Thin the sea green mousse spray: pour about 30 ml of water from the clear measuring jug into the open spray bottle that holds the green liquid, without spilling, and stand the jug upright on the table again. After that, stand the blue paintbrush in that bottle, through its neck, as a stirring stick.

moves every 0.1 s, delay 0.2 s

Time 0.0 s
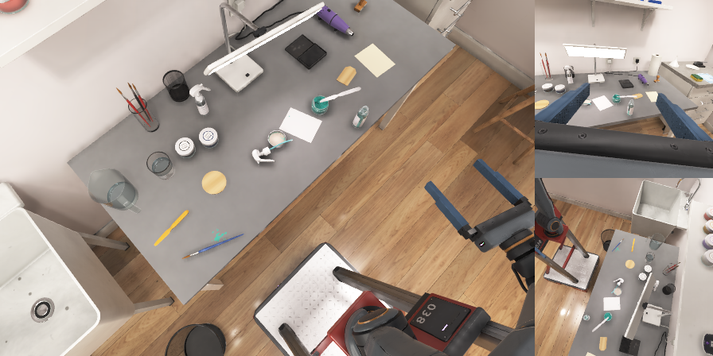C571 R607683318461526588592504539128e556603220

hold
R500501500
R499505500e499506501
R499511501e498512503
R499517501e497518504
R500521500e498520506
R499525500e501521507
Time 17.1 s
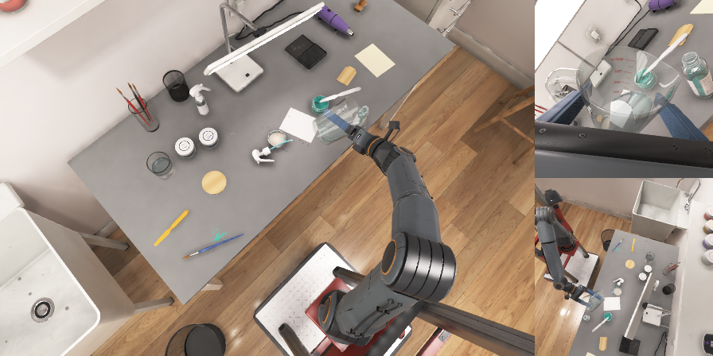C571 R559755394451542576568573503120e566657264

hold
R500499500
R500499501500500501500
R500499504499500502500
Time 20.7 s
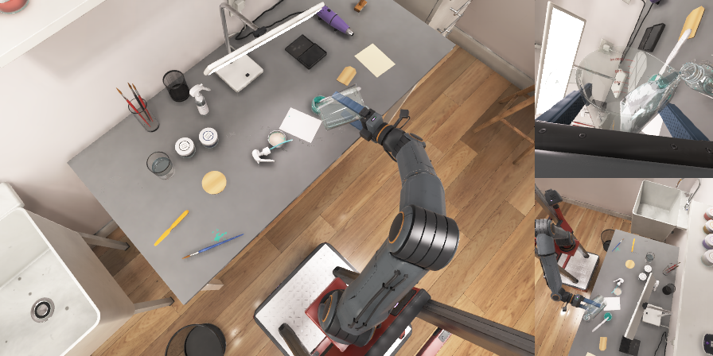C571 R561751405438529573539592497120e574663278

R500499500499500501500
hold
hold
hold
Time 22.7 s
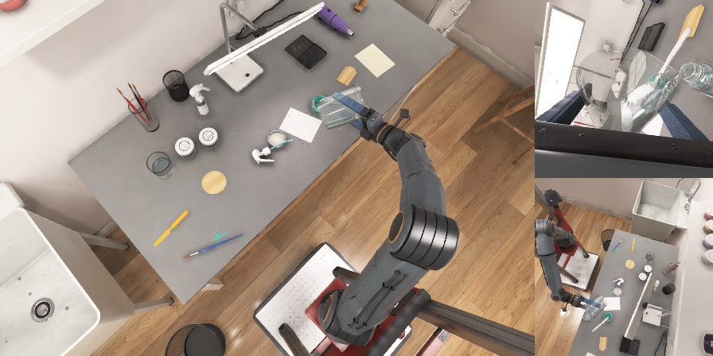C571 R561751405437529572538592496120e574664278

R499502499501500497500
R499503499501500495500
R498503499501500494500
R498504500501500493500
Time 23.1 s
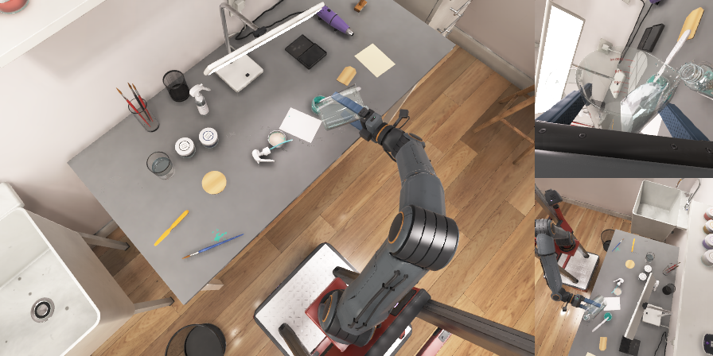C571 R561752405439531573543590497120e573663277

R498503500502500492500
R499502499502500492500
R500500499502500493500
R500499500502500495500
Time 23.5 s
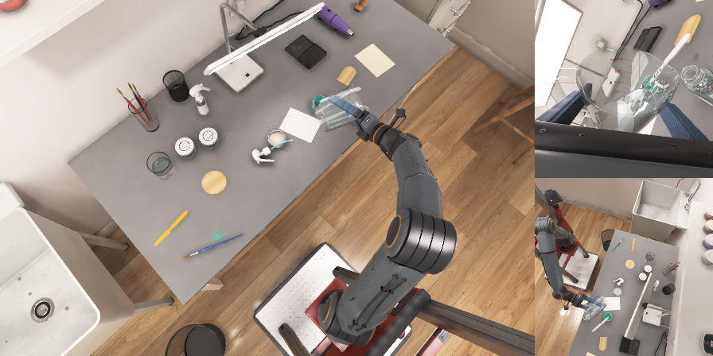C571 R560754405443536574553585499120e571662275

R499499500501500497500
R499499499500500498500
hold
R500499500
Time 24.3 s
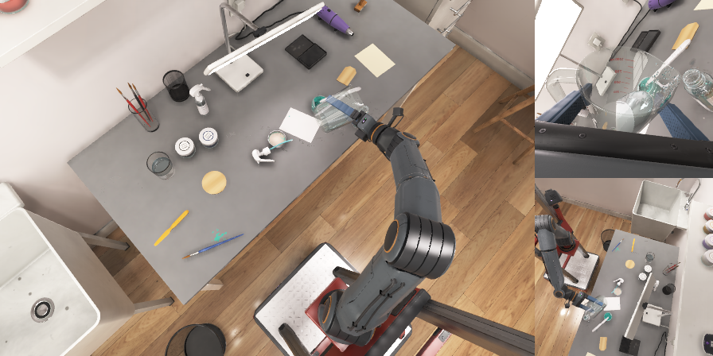C571 R560754405445539574558581500120e570661274

hold
hold
hold
R500499498501500500500
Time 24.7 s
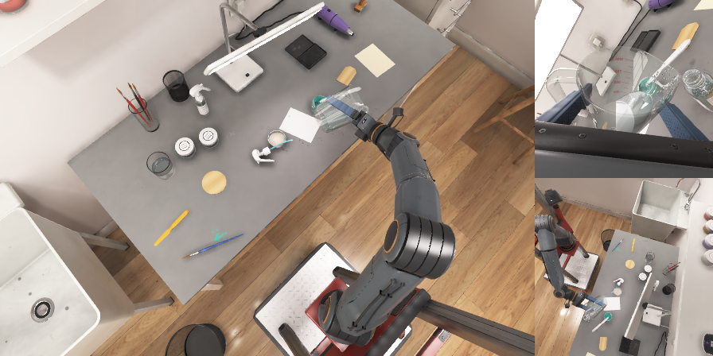C571 R560754405445539574558581500120e570661274

R500499496501500499500
R499499491501500497500
R498498486501500495500
R498497483502500493500
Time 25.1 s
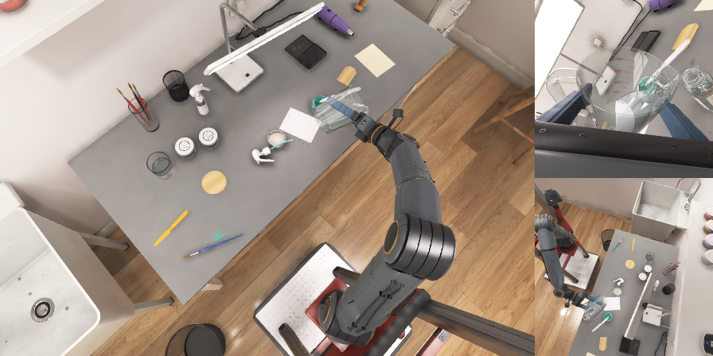C571 R560754403446539575560580501120e569660272

R498496481502500491500
R497494481503500488500
R496492483504500485500
R495490488504500483500
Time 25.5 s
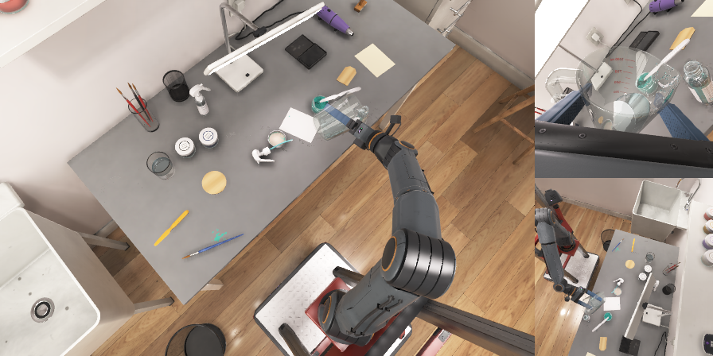C571 R559752396452544576571571504120e565657262

R494488492504499483500
R490486493505497483500
R483485493505495484500
R475483491505493486500
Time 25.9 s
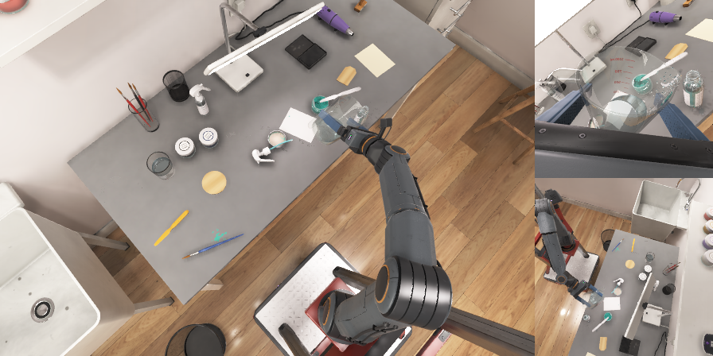C571 R556747392463550579586550509120e560654250

R468483489504490488500
R460482487504487490500
R454482486504485492500
R449482484504483493500
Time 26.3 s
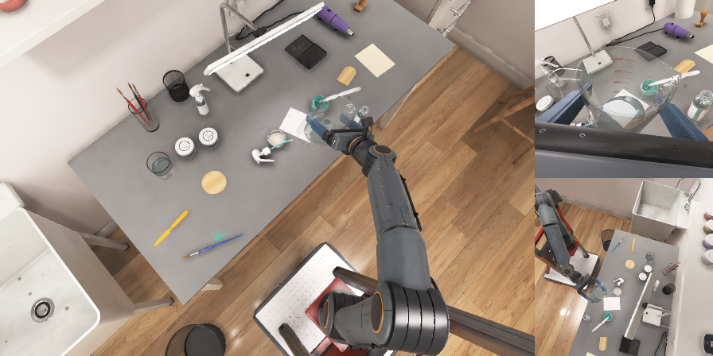C571 R543741388462552577592531524120e557653241

R447484484504482494500
R446485484505482495500
R446486483505482495500
R446488483505482495500
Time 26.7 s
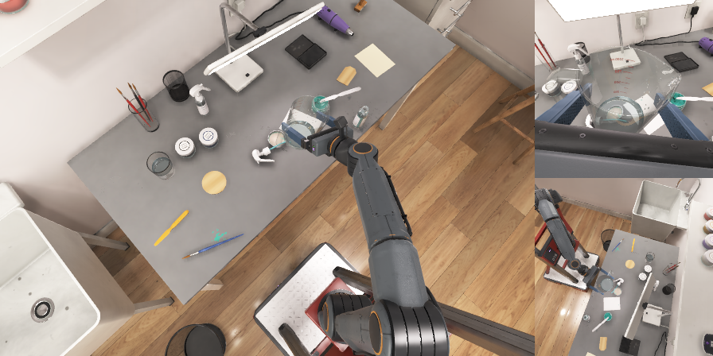C571 R520734381449552569585520548120e556652236

R446489483505482495500
R445491482505482496500
R446491482505482497500
R445493482505482498500
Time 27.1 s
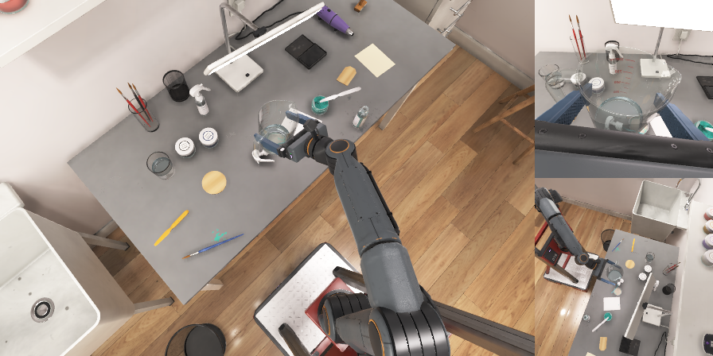C571 R497729374437552558571509570120e555652236

R445494482504481498500
R444496482503481499500
R445497481502481499500
R445499481501482500500
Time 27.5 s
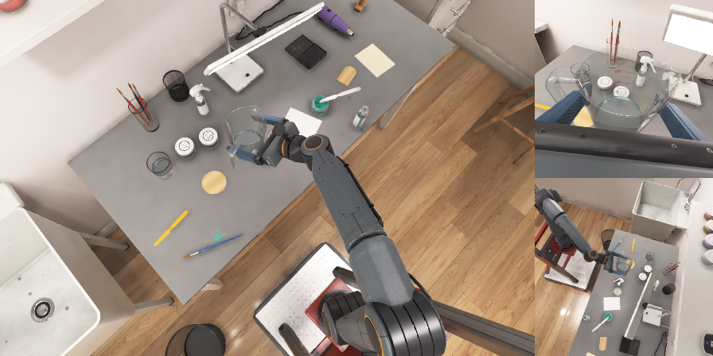C571 R471727366424551540548501588120e554653241

R445499481501482500500
R445501481501481501500
R446502480500481501500
R446504481499482501500
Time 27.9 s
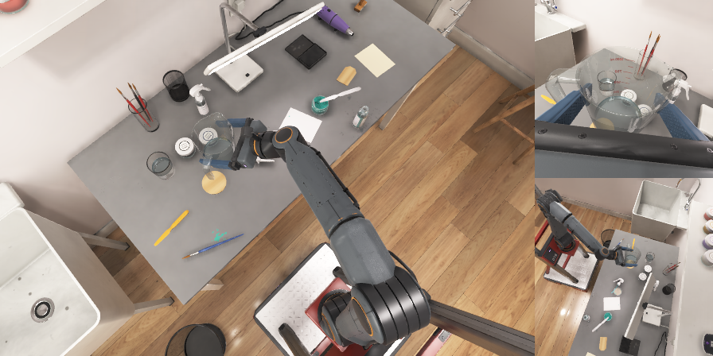C571 R450727358417551523526499597120e548654251

R447505481500482501500
R447507481500481501500
R447508481500482501500
R448510481499482501500
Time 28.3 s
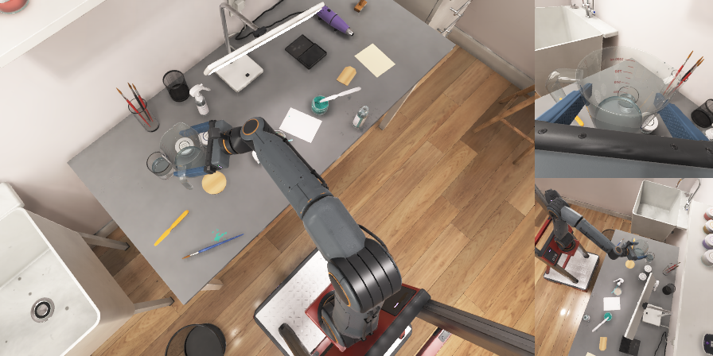C571 R427730350414551499499499600120e538658264

R448510481499482501500
R449512482500482500500
R450513482500483500500
R450515482499483501500
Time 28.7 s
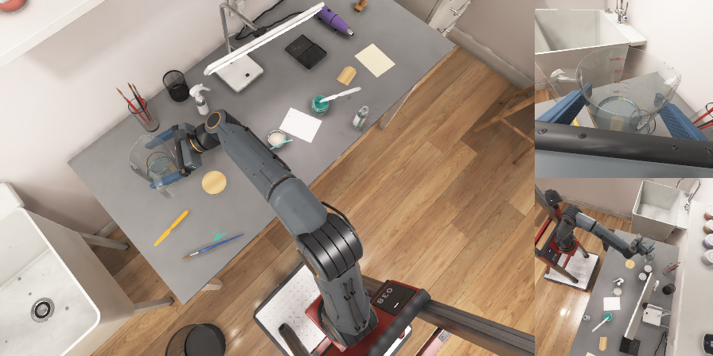C571 R405734342418552477472500596120e524667277

R451516482499483501500
R453518483500484501500
R456520485500485501500
R461524489500487501500
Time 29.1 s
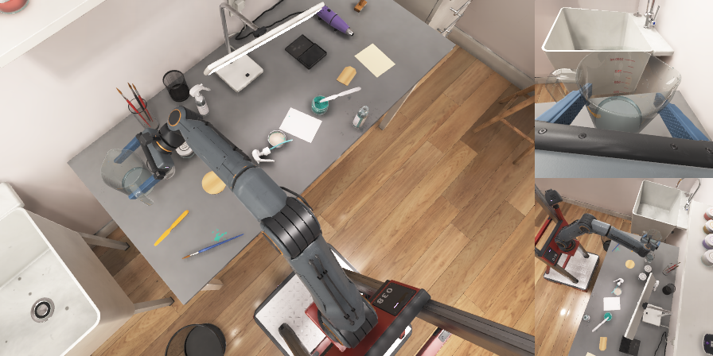C571 R382743334427551455447500585120e506682289

R467527492500490501500
R474528496500493501500
R479531499500495500500
R486531503
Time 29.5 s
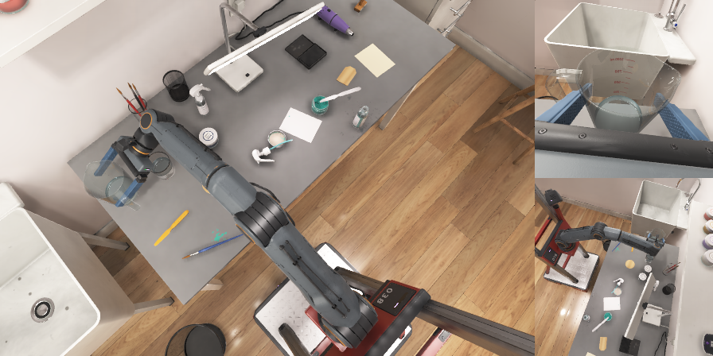C571 R370753331434551445436500577120e491702296

R490530503
R493526504
R495523503
R497517503
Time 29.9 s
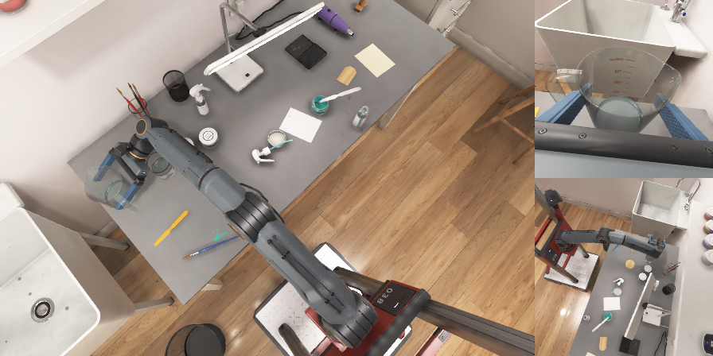C571 R365766332435551444434500575120e486713300

R499511502
R500507501
R500503500
hold
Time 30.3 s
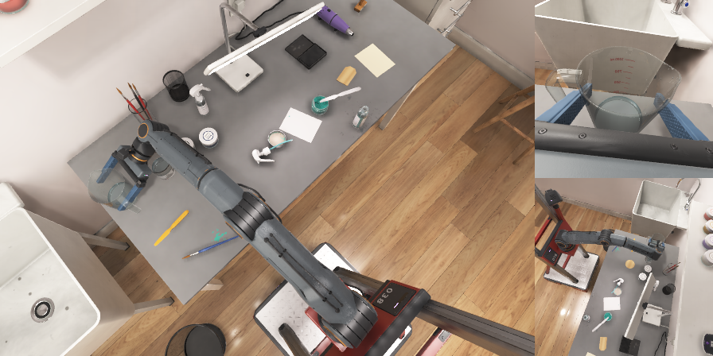C571 R364772333435551444434500576120e485716301

hold
R500501500500500500510
hold
hold
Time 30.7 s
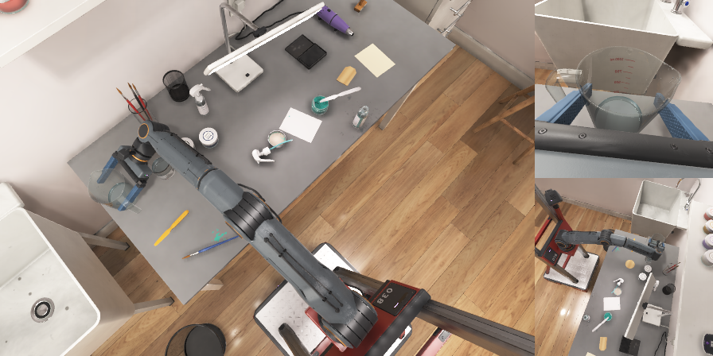C571 R364773333435551444435500576120e485717301

hold
hold
hold
R502498501
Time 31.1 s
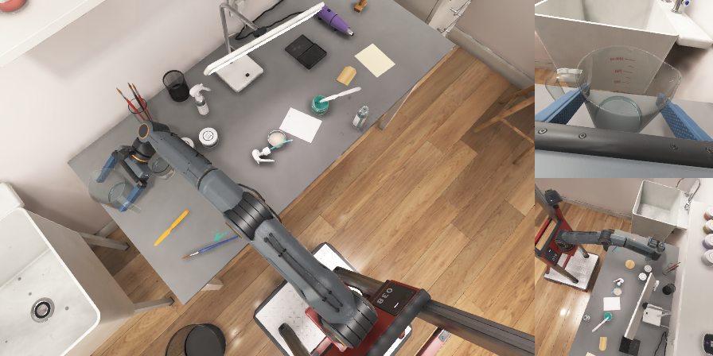C571 R364773333435551444434500576128e485717301

R504496503
R509492508
R516487514
R520483518
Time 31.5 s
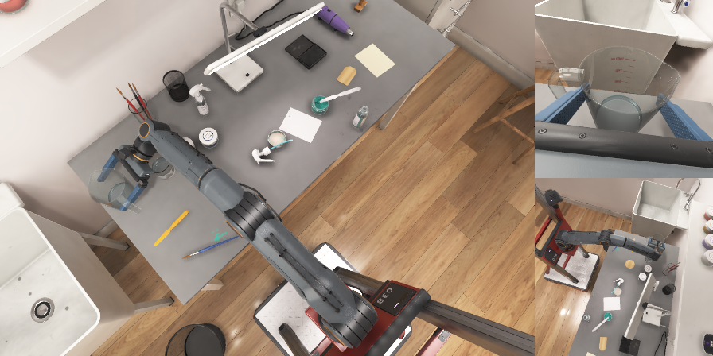C571 R366771335435551444434500576128e486716301

R522483519
R522483518500500499500
R524479517501500498500
R524474507503500495500
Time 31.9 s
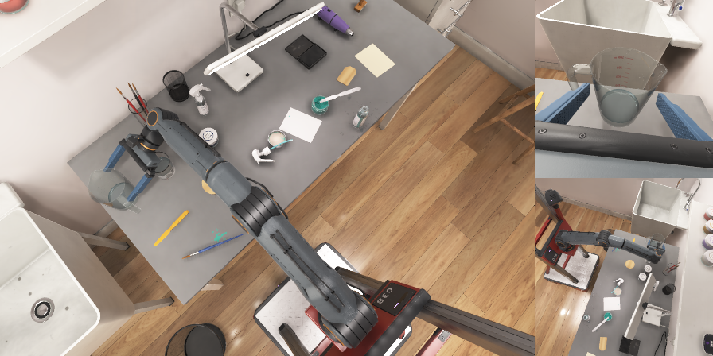C571 R375764342435552444435500576128e491712304

R525468493506502491500
R524466481508503487460
R524468474509503485460
R524474473510503483460
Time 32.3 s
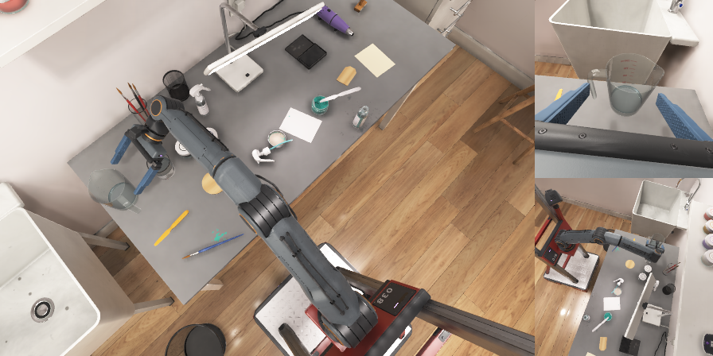C571 R386750339442565451437503578128e497697298

R524477472510503483500
R524483473510503483460
R524486473510503484460
R525489473510503484460
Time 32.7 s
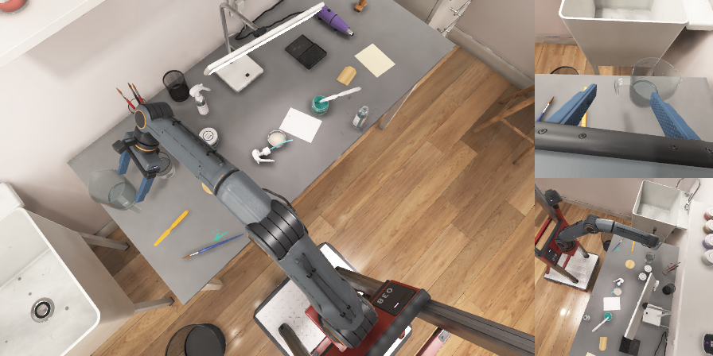C571 R395742329455581463442505581084e503680283

R525494473510503484476
R525498473510503483500
R525501473510503483500
R525506473510503483500
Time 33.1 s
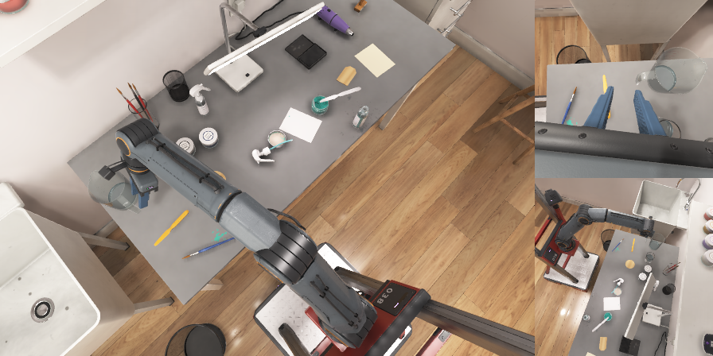C571 R405739317474594477447506585040e508671270

R525510473509503484500
R525514473509503484500
R526517473510503484500
R525521473510503484500
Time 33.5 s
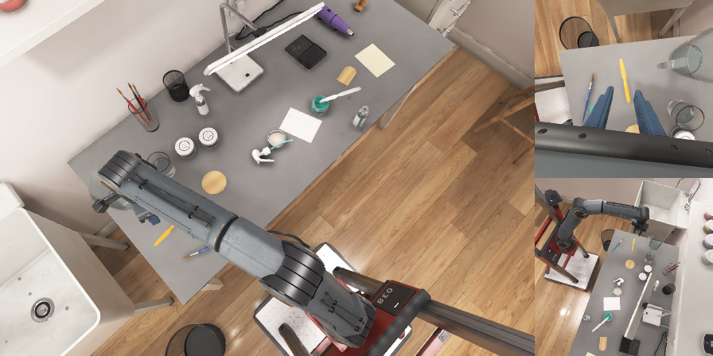C571 R416743306496600492453506588040e510666259

R525524473509504484500
R525529473509504483500
R525534473510503484500
R524538476509503485500
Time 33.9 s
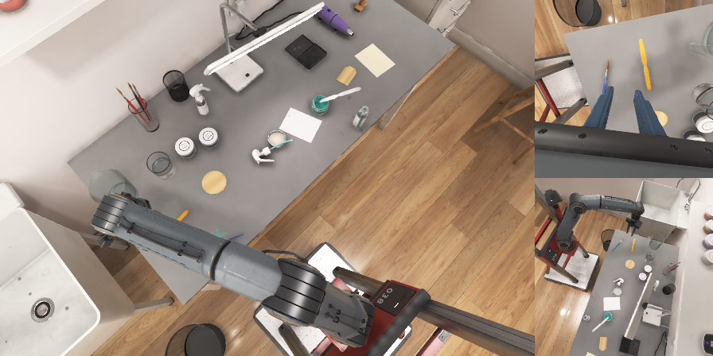C571 R426753294520598505459503591040e509665252

R523539480507503487500
R521538488505502491500
R518536495503501495500
R514530501
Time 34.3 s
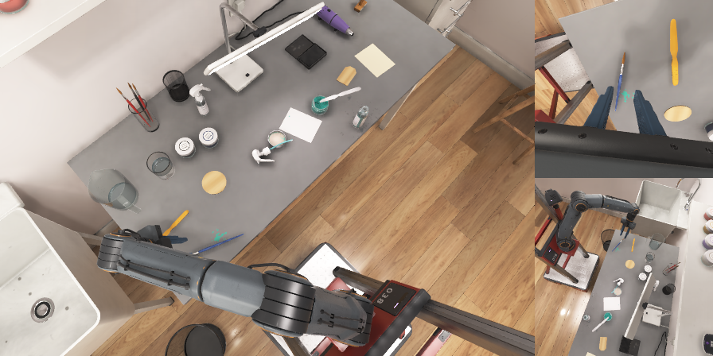C571 R436769286538591515463500593040e505667248

R509520502
R505509502
R501504501
hold
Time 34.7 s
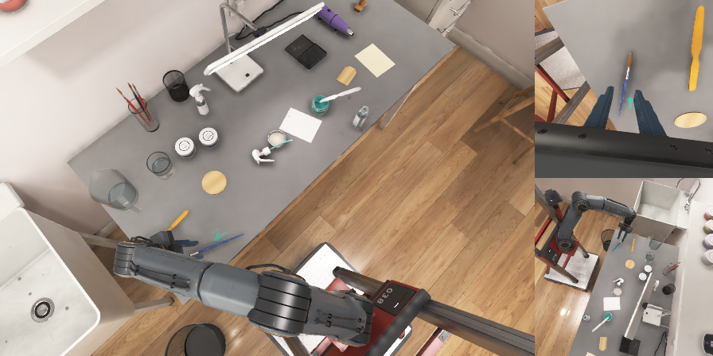C571 R440779286539591516463500593040e504667249

hold
hold
R502504500500500500495
R504509501
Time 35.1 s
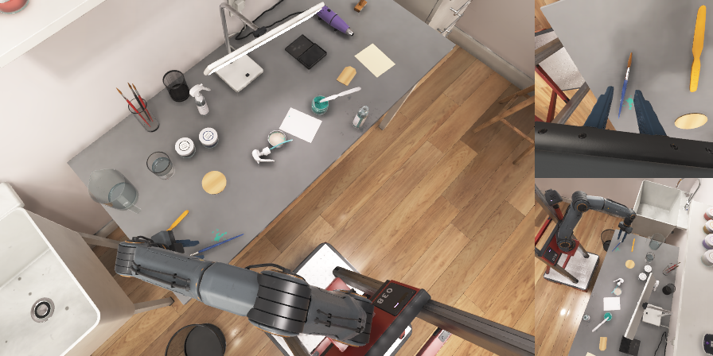C571 R440779286539591516463500593040e503667249

R506514503
R507517503
R507516502500500500495
R505514502
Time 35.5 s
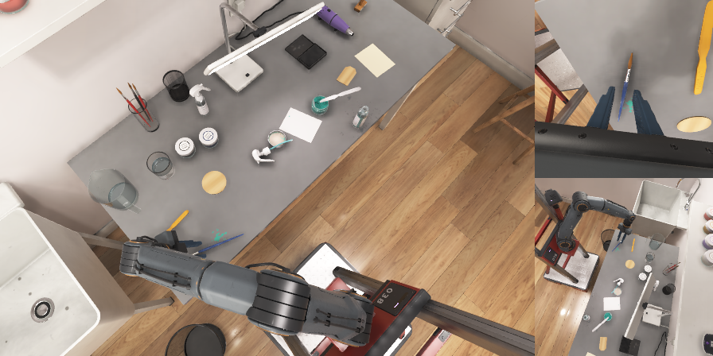C571 R442784287539591516463500593035e503668249

R504511502500500500496
R503508501
R502505500
hold
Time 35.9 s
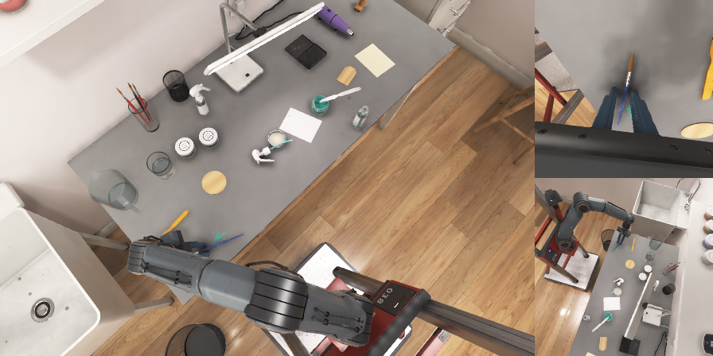C571 R444788288539591516463500593026e502668250

hold
R502503500
R502501500500500500495
hold
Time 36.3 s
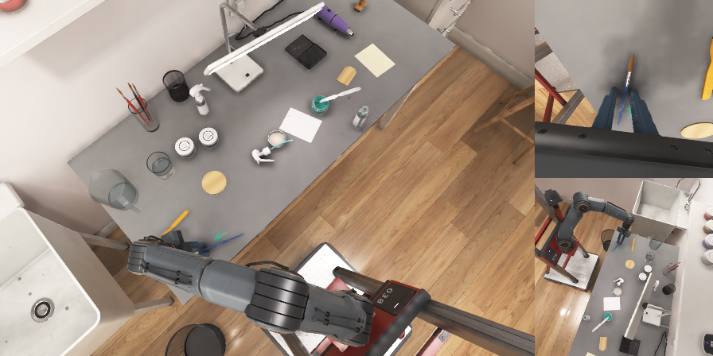C571 R444788288539591516463500593026e502668250

hold
R502501500500500499500
hold
R501501501500500499495
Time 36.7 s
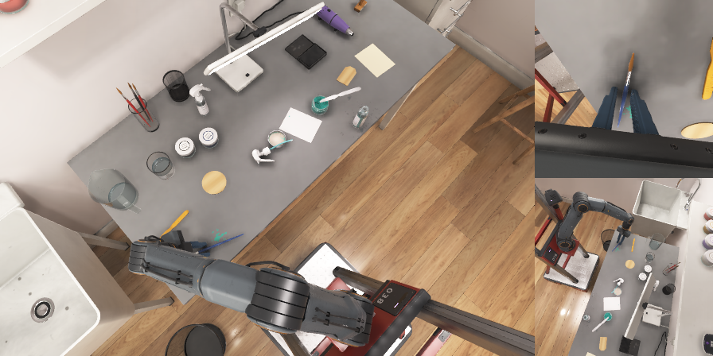C571 R444788288539591515463500593021e503668250

hold
R501501500500500500495
hold
R501501500500500500497
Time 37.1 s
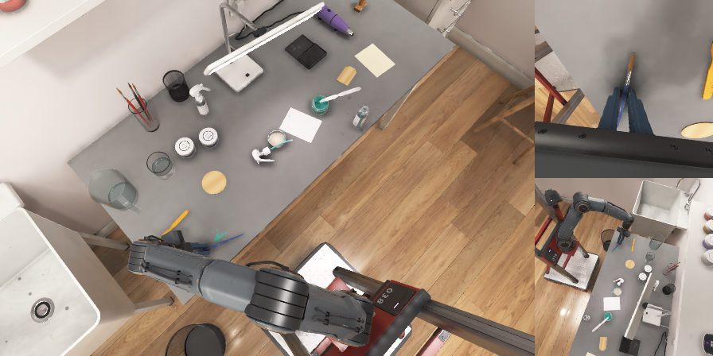C571 R444788288539591516463500593010e503668250

hold
R501501500500500500497
hold
hold
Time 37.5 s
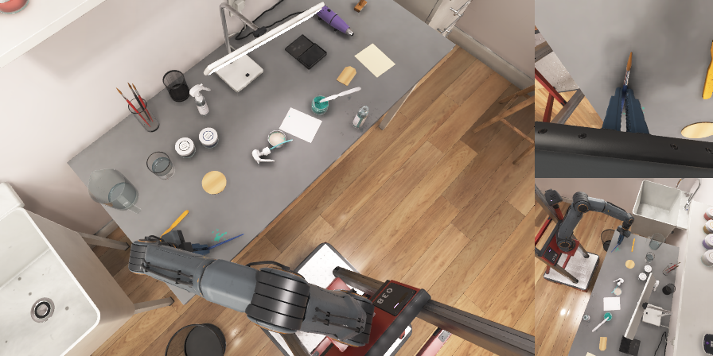C571 R444788288539591516463500593008e503668250

R500500500
R500497500
R500492500
R500481500
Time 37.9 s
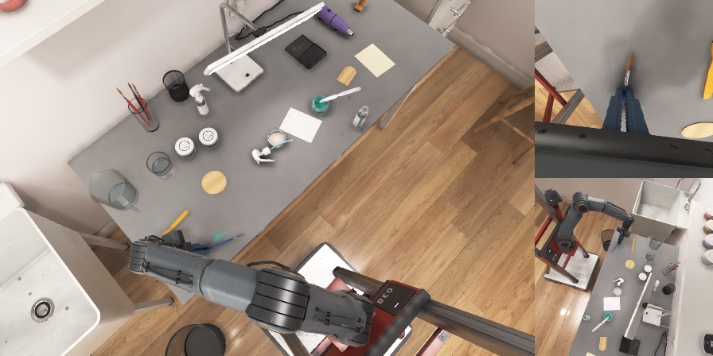C571 R445788288539591516463500593008e503668250

R500472500
R500467500
R500469500
R500477500
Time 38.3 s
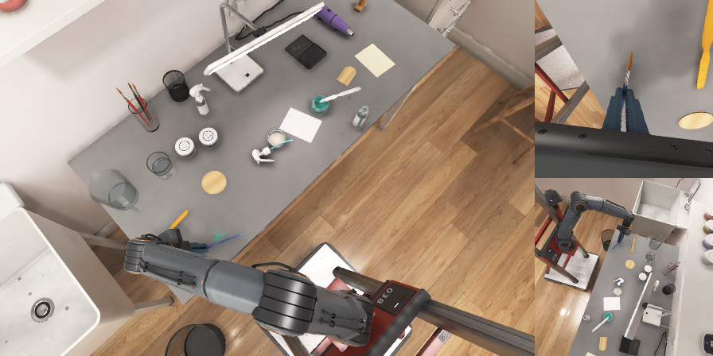C571 R445778288539591516463500593008e507665249

R500487500500500499500
R500494500
hold
hold
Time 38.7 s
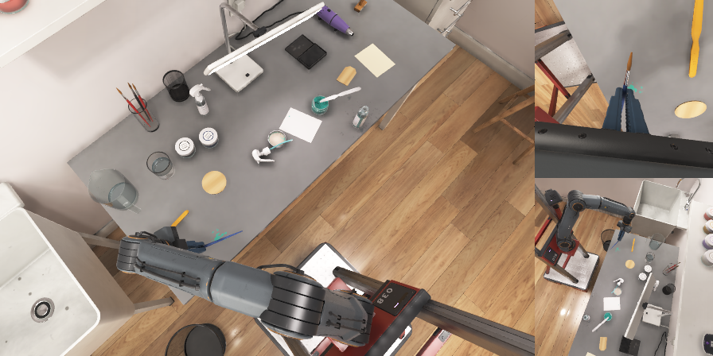C571 R445771288539591516463500593008e509664248

hold
R504499502499501500500
R509497504497503501500
R520493509493506502500
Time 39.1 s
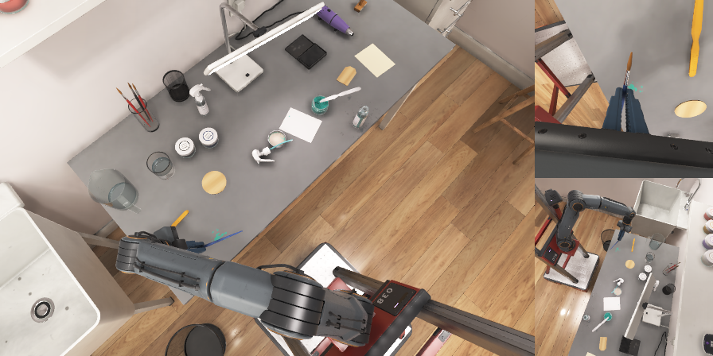C571 R445771288539591515464501593008e510664248

R530489513489508503500
R537487517487510505500
R539486517487511506500
R540484519487511507500
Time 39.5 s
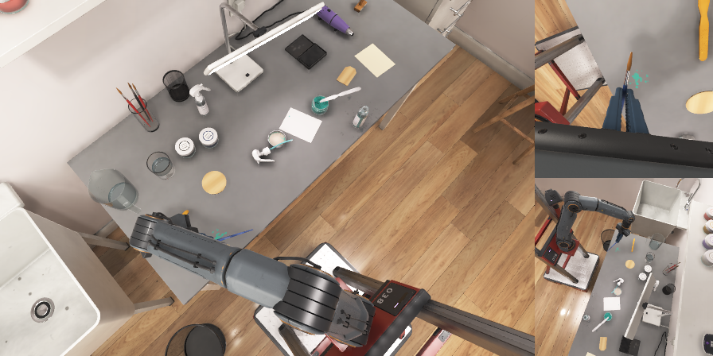C571 R459766294534594495476514596008e519660252

R540484519487511507500
R541484520488511509500
R539484520490511510500
R539484520491511511500
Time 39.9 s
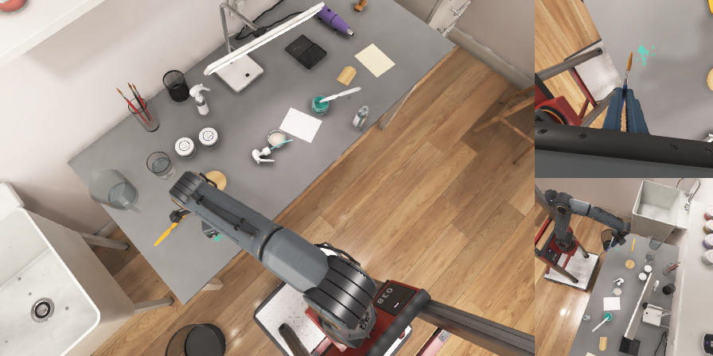C571 R474760301522594475487528595008e533656253

R538485521492511512500
R538484522493511513500
R537483522494511513500
R537484523496510513500
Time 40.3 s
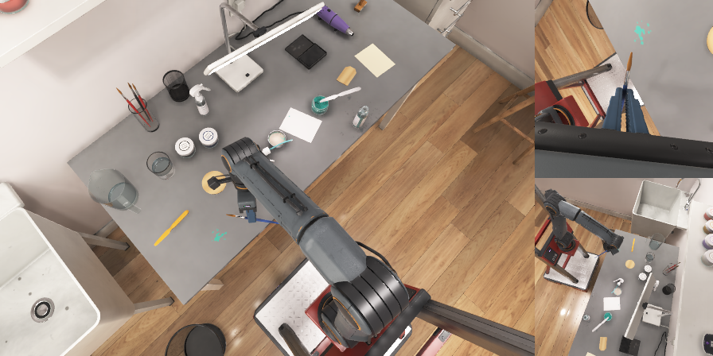C571 R490753310499592462496538592008e545654252

R537484523497510514500
R537484523499511514500
R536484524500511514500
R536484524502511514500
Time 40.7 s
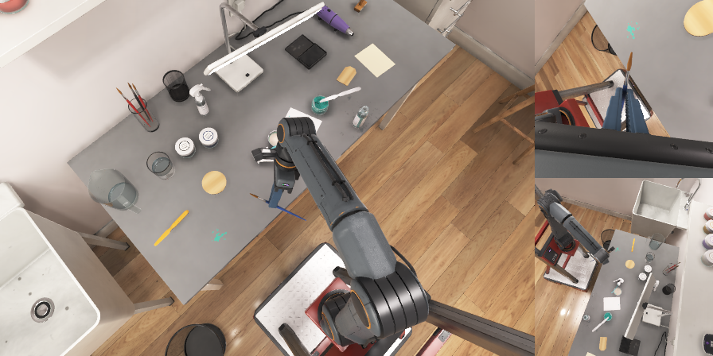C571 R506746320473587460502542591008e551654250

R535485525503511514500
R535484524504511514500
R535484525505511514500
R535484525506511513500
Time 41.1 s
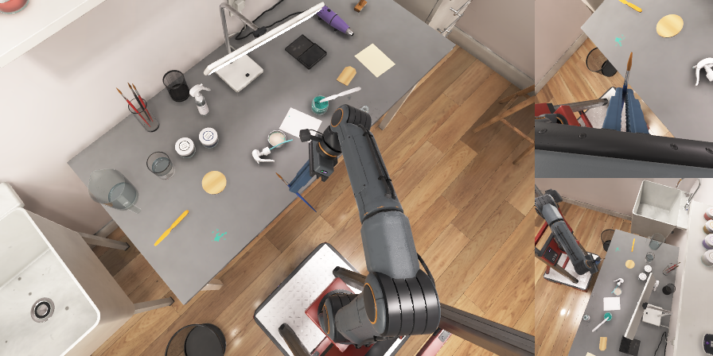C571 R522739330448580470508540591008e556653250

R535484526508511512500
R535485526509511511500
R535484525509512511500
R535484526510512510500
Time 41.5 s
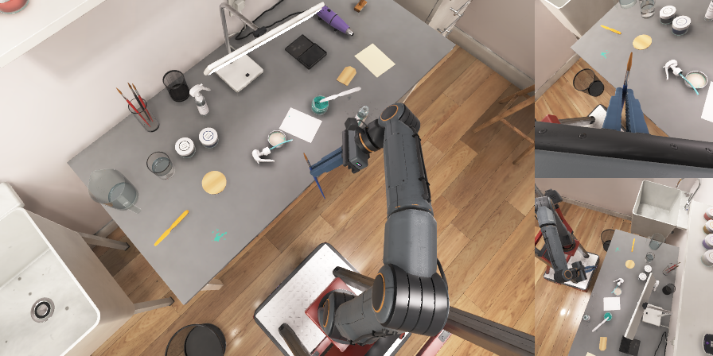C571 R539732342429570491518531593008e560654250

R535484526511512509500
R535485525512512508500
R536485525512512508500
R535485525513512507500
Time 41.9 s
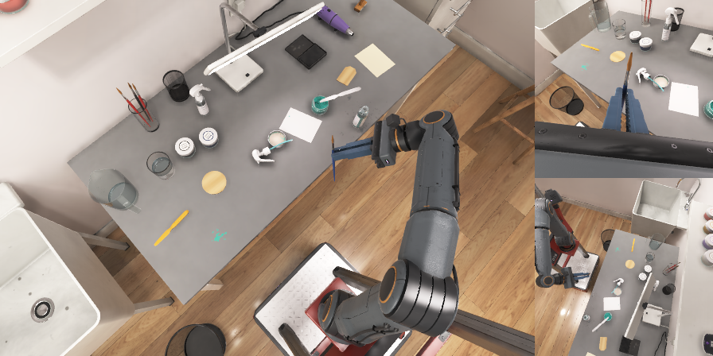C571 R552726351421560512530520593008e564654251

R535486525513513506500
R534485524513513505500
R532486522512511504500
R523490516509508503500
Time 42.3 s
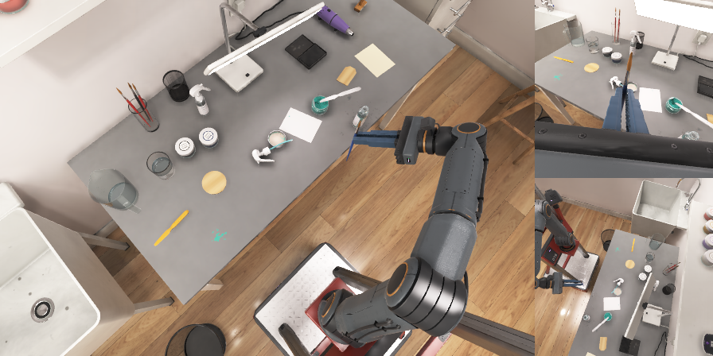C571 R567719362421548537545507589008e567654252

R513495509505505502500
R505497504502503501500
hold
R500500500
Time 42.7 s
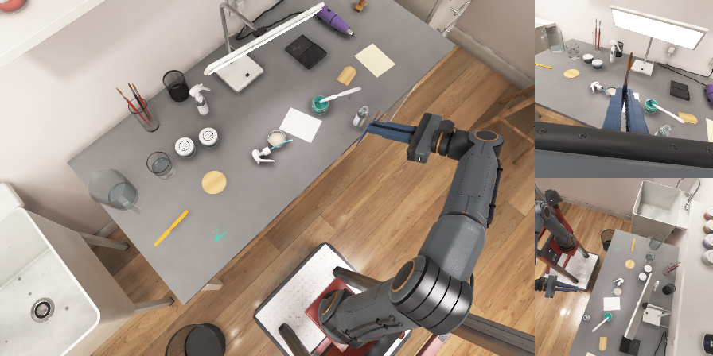C571 R574716366423542547552500585008e569655252

hold
R500500501
R501500504
R503500509
